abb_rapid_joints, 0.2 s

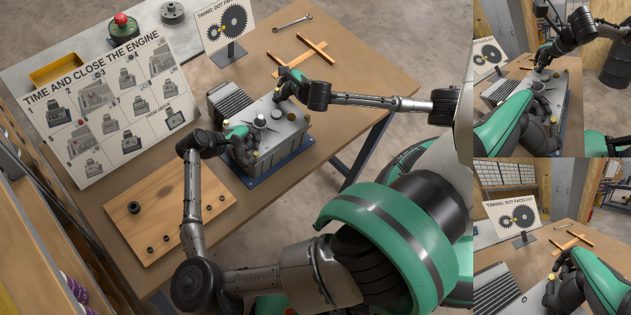R joints 25 25 -50 103 -11 -83 119, 519 -97 1001, 47 31 -83, 55 -84 0, 11, tips 18 29 106, 17 66 108, 7 43 73, -10 40 62, -21 39 57. L joints 37 45 -53 91 102 -64 -23, 392 88 1001, -48 -31 -82, -54 84 0, 11, tips 17 -28 107, 17 -66 108, 7 -43 74, -11 -40 69, -21 -39 63. Torso joints 436. Base. Camera 5 471 1926, 39 -32 -87, -63 -78 0
T_ROB_R: MoveAbsJ [25.2,24.8,-50.3,103.4,-11.0,-83.3,119.2], vmax, fine, tool0;
T_ROB_R: g_MoveTo 10.8;
T_ROB_R: Set_thumb [17.5,28.6,106.4];
T_ROB_R: Set_index [17.4,65.5,107.6];
T_ROB_R: Set_middle [6.6,43.3,73.1];
T_ROB_R: Set_ring [-9.7,39.9,62.3];
T_ROB_R: Set_little [-21.2,39.0,56.6];
T_ROB_L: MoveAbsJ [37.4,45.3,-53.3,91.2,101.7,-63.7,-23.2], vmax, fine, tool0;
T_ROB_L: g_MoveTo 11.1;
T_ROB_L: Set_thumb [17.4,-28.4,106.5];
T_ROB_L: Set_index [17.4,-65.6,107.6];
T_ROB_L: Set_middle [6.6,-43.3,73.5];
T_ROB_L: Set_ring [-10.5,-40.2,69.4];
T_ROB_L: Set_little [-21.2,-38.8,62.6];
Set_torso [436.5];
Set_base [0.0,0.0,0.0];

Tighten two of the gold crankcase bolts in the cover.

T_ROB_R: MoveAbsJ [24.8,34.6,-49.1,106.9,1.8,-66.1,106.3], vmax, fine, tool0;
T_ROB_R: g_MoveTo 11.2;
T_ROB_R: Set_thumb [17.6,28.4,106.4];
T_ROB_R: Set_index [17.1,65.4,107.5];
T_ROB_R: Set_middle [6.6,43.5,73.6];
T_ROB_R: Set_ring [-9.8,40.1,63.6];
T_ROB_R: Set_little [-21.1,39.1,57.8];
T_ROB_L: MoveAbsJ [30.4,53.3,-52.2,102.9,93.2,-46.8,-3.3], vmax, fine, tool0;
T_ROB_L: g_MoveTo 11.3;
T_ROB_L: Set_thumb [17.4,-28.7,106.5];
T_ROB_L: Set_index [17.4,-64.9,107.7];
T_ROB_L: Set_middle [6.6,-43.3,73.3];
T_ROB_L: Set_ring [-9.9,-40.7,70.7];
T_ROB_L: Set_little [-20.2,-38.8,62.6];
